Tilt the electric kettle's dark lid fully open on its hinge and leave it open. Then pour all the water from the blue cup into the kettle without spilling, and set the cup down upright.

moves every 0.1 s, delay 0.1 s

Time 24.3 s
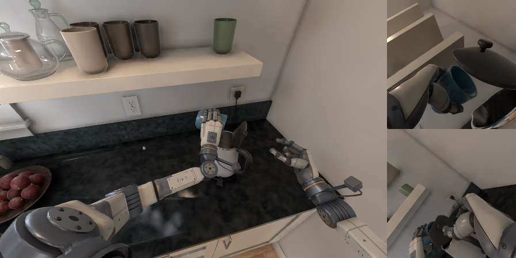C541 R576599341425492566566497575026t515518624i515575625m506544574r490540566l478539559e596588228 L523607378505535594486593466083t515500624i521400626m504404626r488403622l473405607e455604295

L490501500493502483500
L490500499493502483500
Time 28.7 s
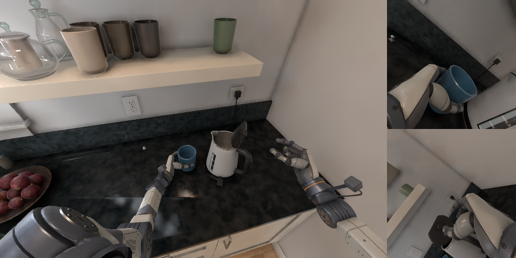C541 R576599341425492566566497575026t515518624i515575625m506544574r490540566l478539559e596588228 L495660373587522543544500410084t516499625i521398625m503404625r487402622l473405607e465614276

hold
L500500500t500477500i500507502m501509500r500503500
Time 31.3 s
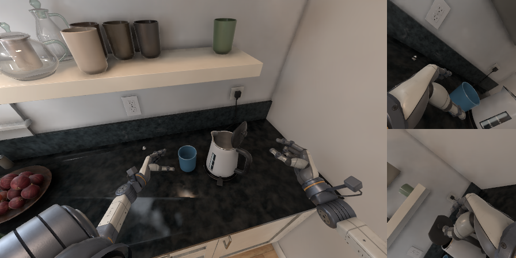C541 R576599341425492566566497575026t515518624i515575625m506544574r490540566l478539559e596588228 L472648362587522543544500410096t515512623i521398625m504394626r487393622l472395602e442614258

hold
hold
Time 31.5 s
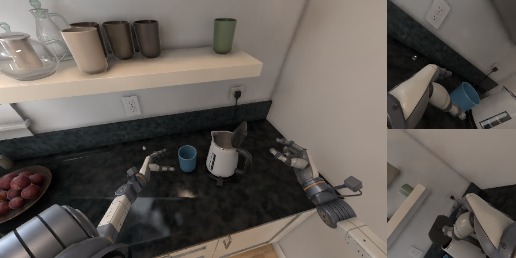C541 R576599341425492566566497575026t515518624i515575625m506544574r490540566l478539559e596588228 L472648362587522543544500410096t515512623i521398625m504394626r487393622l472395602e442614258

hold
hold
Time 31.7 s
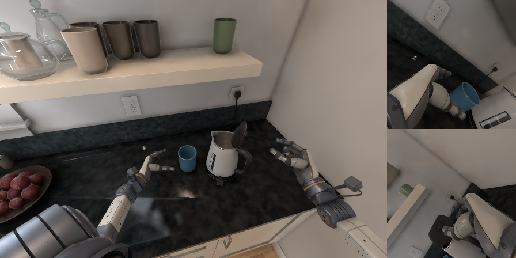C541 R576599341425492566566497575026t515518624i515575625m506544574r490540566l478539559e596588228 L472648362587522543544500410096t515512623i521398625m504394626r487393622l472395602e442614258

hold
hold
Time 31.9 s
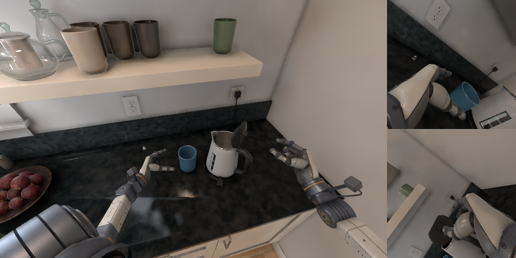C541 R576599341425492566566497575026t515518624i515575625m506544574r490540566l478539559e596588228 L472648362587522543544500410096t515512623i521398625m504394626r487393622l472395602e442614258

hold
hold
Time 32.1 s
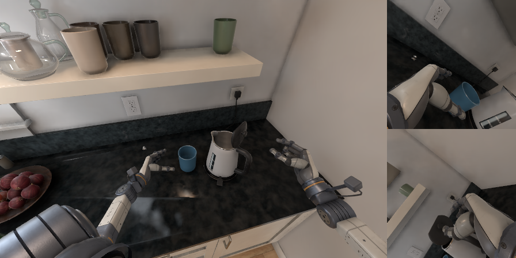C541 R576599341425492566566497575026t515518624i515575625m506544574r490540566l478539559e596588228 L472648362587522543544500410096t515512623i521398625m504394626r487393622l472395602e442614258

hold
hold
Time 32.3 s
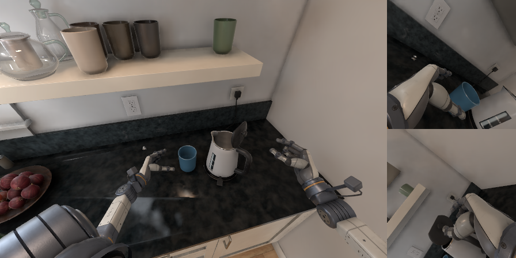C541 R576599341425492566566497575026t515518624i515575625m506544574r490540566l478539559e596588228 L472648362587522543544500410096t515512623i521398625m504394626r487393622l472395602e442614258

hold
hold
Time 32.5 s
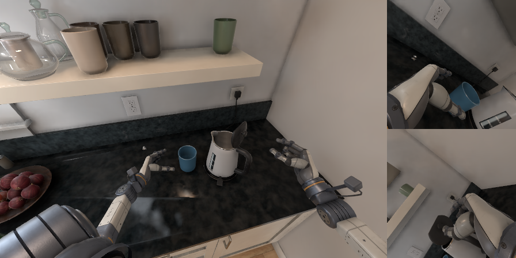C541 R576599341425492566566497575026t515518624i515575625m506544574r490540566l478539559e596588228 L472648362587522543544500410096t515512623i521398625m504394626r487393622l472395602e442614258

hold
hold
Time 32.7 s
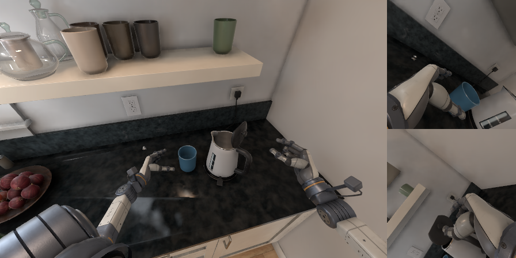C541 R576599341425492566566497575026t515518624i515575625m506544574r490540566l478539559e596588228 L472648362587522543544500410096t515512623i521398625m504394626r487393622l472395602e442614258

done
